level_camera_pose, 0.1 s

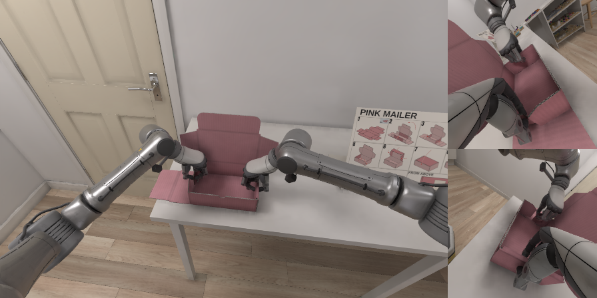R 111 601 450, 9 100 -2, -96 10 26, 1, tips 17 36 123, 20 57 121, 7 50 66, -11 47 60. L -99 609 510, 1 100 8, -99 2 -12, 1, tips 17 -32 122, 21 -49 121, 7 -50 68, -11 -47 60. Base. Camera 644, 0 67 74, 100 0 0
R528650363509600498404510526001t500500500i500500500m500500500r500500500 L475652378501600508401502488001t500500500i500500500m500500500r500500500 B500500500

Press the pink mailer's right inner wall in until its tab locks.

R528652363509600497404510527000t503526489i502485491m500499503 L477651378502600504400503493002t500501500r500500501
